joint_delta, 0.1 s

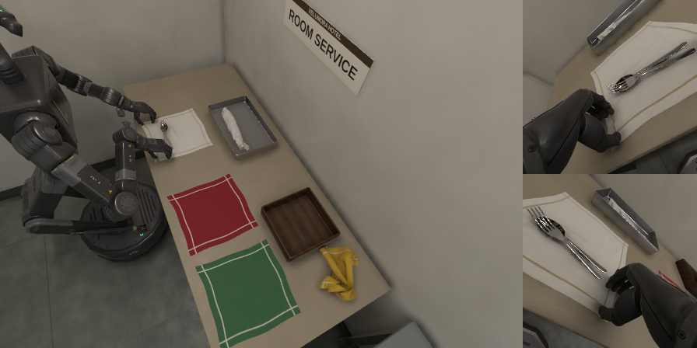R joints 30 37 -65 130 6 -93 70, 349 -107 817, 2 0 -100, 100 0 2, 38, tips 15 21 124, 21 73 126, 4 73 125, -12 74 121, -27 75 109. L joints 15 37 -49 134 2 -89 59, 342 138 817, 4 0 -100, -100 0 -4, 37, tips 15 -21 124, 21 -73 126, 4 -73 125, -13 -74 122, -27 -76 110. Torso joints 307. Base. Camera 354 -1014 1875, 31 47 -82, 89 -45 8

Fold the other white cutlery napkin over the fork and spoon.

R497501499497497505501501t500500500i500499500m500499500r500501500l500500500 L498501499498498504501499t500500500i500500500m500501500r500501500l499500500 B500500500
